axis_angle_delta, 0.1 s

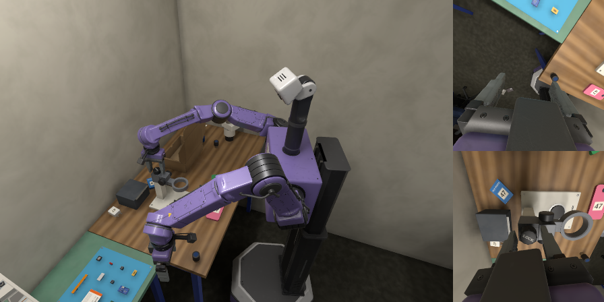R 635 -81 207, 0 -3 -100, -100 9 0, 50. L 470 380 227, 0 0 -100, 0 -100 0, 94. Base. Camera 263 822 1084, 4 -77 -63, -100 -6 2

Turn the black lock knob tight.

right position: 0.0 0.0 0.0; rotation: -0.08 -0.05 -1.00 0.7
left position: 0.0 0.0 0.0
base: 0.0 0.0 0.0
